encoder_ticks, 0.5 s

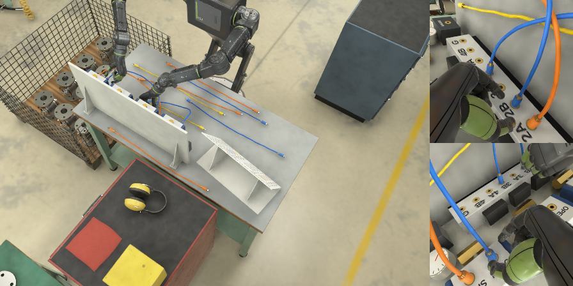R joints 110 40 -121 88 79 -43 -55, 643 -253 1025, 68 -47 -55, 10 82 -57, 19, tips 14 24 124, 15 71 125, 7 44 70, -10 41 61, -22 39 55. L joints 89 6 -115 66 66 -32 -29, 645 -30 893, 69 26 -68, -2 94 34, 18, tips 15 -24 124, 15 -71 126, 6 -43 69, -10 -40 61, -22 -40 55. Torso joints 444. Base. Camera 1391 815 2550, -42 -23 -88, -54 84 3
3303,2508,674,3052,2942,1556,1422,19,14,24,124,15,71,125,7,44,70,-10,41,61,-22,39,55,3058,2118,735,2800,2804,1690,1714,18,15,-24,124,15,-71,126,6,-43,69,-10,-40,61,-22,-40,55,444,0,0,2048

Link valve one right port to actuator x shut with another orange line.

3258,2447,664,3197,2626,1444,1936,18,14,24,124,15,69,125,7,44,75,-10,41,65,-21,39,59,3125,2252,768,3173,2501,1390,2197,18,15,-24,124,15,-70,126,6,-43,73,-10,-40,66,-21,-39,60,446,0,0,2048
